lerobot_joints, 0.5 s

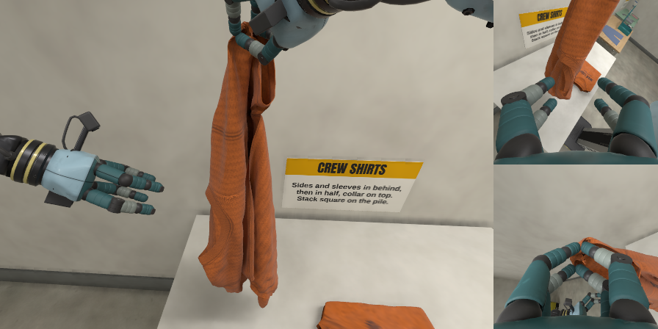R joints 138 32 -88 101 -102 56 27, 508 22 1661, 84 48 -26, 6 -55 -84, 0, tips 19 0 129, 19 14 130, -19 6 128, -19 -7 127. L joints 76 85 -54 120 -49 62 -100, 436 192 1421, 30 -77 -55, -76 -55 35, 60, tips 19 39 131, 19 -38 131, -19 -38 131, -19 38 131. Torso joints 940. Base. Head 3 32. Camera 143 6 1663, 85 4 -53, 5 -100 0
{"right_j1.pos": 137.5, "right_j2.pos": 32.2, "right_j3.pos": -88.0, "right_j4.pos": 101.1, "right_j5.pos": -102.0, "right_j6.pos": 56.1, "right_j7.pos": 27.3, "right_grip.pos": 0, "right_thumb_x.pos": 18.5, "right_thumb_y.pos": -0.4, "right_thumb_z.pos": 129.1, "right_index_x.pos": 18.6, "right_index_y.pos": 13.7, "right_index_z.pos": 130.2, "right_middle_x.pos": -18.6, "right_middle_y.pos": 6.3, "right_middle_z.pos": 127.7, "right_ring_x.pos": -18.6, "right_ring_y.pos": -7.4, "right_ring_z.pos": 127.4, "left_j1.pos": 76.5, "left_j2.pos": 84.6, "left_j3.pos": -53.8, "left_j4.pos": 119.5, "left_j5.pos": -49.4, "left_j6.pos": 62.0, "left_j7.pos": -99.9, "left_grip.pos": 54, "left_thumb_x.pos": 18.6, "left_thumb_y.pos": 38.5, "left_thumb_z.pos": 130.7, "left_index_x.pos": 18.6, "left_index_y.pos": -37.7, "left_index_z.pos": 131.1, "left_middle_x.pos": -18.6, "left_middle_y.pos": -37.7, "left_middle_z.pos": 131.1, "left_ring_x.pos": -18.6, "left_ring_y.pos": 37.8, "left_ring_z.pos": 131.0, "t1.pos": 940.4, "forward.pos": 0.0, "left.pos": 0.0, "turn_left.pos": 0.0, "pan.pos": 3.0, "tilt.pos": 31.6}

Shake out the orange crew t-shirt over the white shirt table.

{"right_j1.pos": 137.5, "right_j2.pos": 32.2, "right_j3.pos": -88.0, "right_j4.pos": 101.1, "right_j5.pos": -102.1, "right_j6.pos": 56.1, "right_j7.pos": 27.3, "right_grip.pos": 0, "right_thumb_x.pos": 18.7, "right_thumb_y.pos": 24.3, "right_thumb_z.pos": 110.5, "right_index_x.pos": 18.6, "right_index_y.pos": -27.8, "right_index_z.pos": 98.9, "right_middle_x.pos": -18.6, "right_middle_y.pos": -26.5, "right_middle_z.pos": 101.5, "right_ring_x.pos": -18.6, "right_ring_y.pos": 25.7, "right_ring_z.pos": 101.8, "left_j1.pos": 72.4, "left_j2.pos": 87.5, "left_j3.pos": -52.8, "left_j4.pos": 120.6, "left_j5.pos": -34.3, "left_j6.pos": 47.9, "left_j7.pos": -123.9, "left_grip.pos": 54, "left_thumb_x.pos": 18.6, "left_thumb_y.pos": 38.6, "left_thumb_z.pos": 130.3, "left_index_x.pos": 18.6, "left_index_y.pos": -38.0, "left_index_z.pos": 131.1, "left_middle_x.pos": -18.6, "left_middle_y.pos": -38.0, "left_middle_z.pos": 131.1, "left_ring_x.pos": -18.6, "left_ring_y.pos": 38.1, "left_ring_z.pos": 131.0, "t1.pos": 940.5, "forward.pos": 0.0, "left.pos": 0.1, "turn_left.pos": 0.0, "pan.pos": 3.0, "tilt.pos": 31.7}
